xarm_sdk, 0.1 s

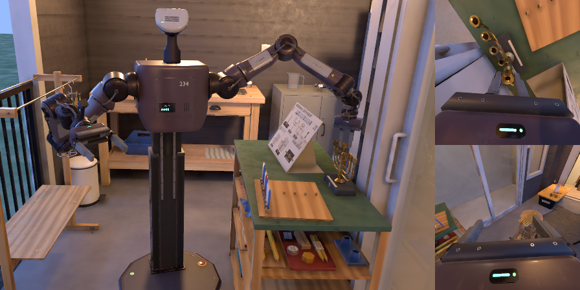R 493 -265 324, 77 54 -34, 58 -81 3, 110. L 253 734 209, 2 1 -100, -75 -66 -3, 27. Base. Camera 1600 -259 725, -90 27 -33, 28 96 4
right.set_servo_cartesian([492.6, -265.1, 324.5, 175.2, -70.2, 39.9])
right.set_gripper_position(850)
left.set_servo_cartesian([253.3, 734.0, 208.6, -178.5, -0.4, -49.0])
left.set_gripper_position(207)
base.move(0.0, 0.0, 0.0)

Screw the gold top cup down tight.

right.set_servo_cartesian([492.4, -265.5, 324.4, 175.2, -70.2, 40.0])
left.set_servo_cartesian([253.6, 732.4, 208.5, -178.2, -0.5, -48.5])
left.set_gripper_position(292)
base.move(-0.1, -0.1, 0.0)
